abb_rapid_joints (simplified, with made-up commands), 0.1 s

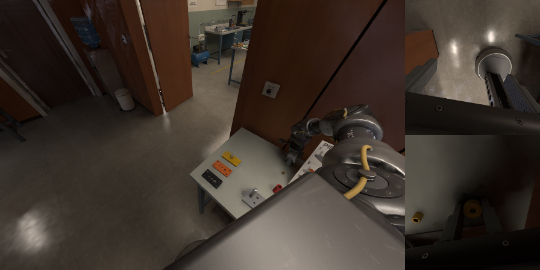R joints 63 73 -119 60 -44 13 -117, 281 -739 16, -13 -6 -99, 38 -92 0, 29. L joints -27 138 29 105 -70 38 136, 466 429 474, 0 0 -100, 0 -100 0, 110. Torso joints 902. Base. Head -28 46. Camera 121 -38 749, 61 -33 -72, -47 -88 0
T_ROB_R: MoveAbsJ [63.4,73.3,-119.0,59.9,-44.3,13.4,-117.2], v10, fine, tool0;
T_ROB_R: g_MoveTo 28.8;
T_ROB_L: MoveAbsJ [-26.9,138.4,29.3,104.7,-69.8,38.2,135.7], v10, fine, tool0;
T_ROB_L: g_MoveTo 110.0;
Set_torso [902.3];
Set_base [0.0,0.0,0.0];
Set_head [-27.9,45.9];

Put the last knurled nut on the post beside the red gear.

T_ROB_R: MoveAbsJ [63.9,73.6,-119.0,60.3,-44.7,13.2,-117.3], v20, fine, tool0;
T_ROB_R: g_MoveTo 18.9;
Set_base [0.2,0.0,0.0];
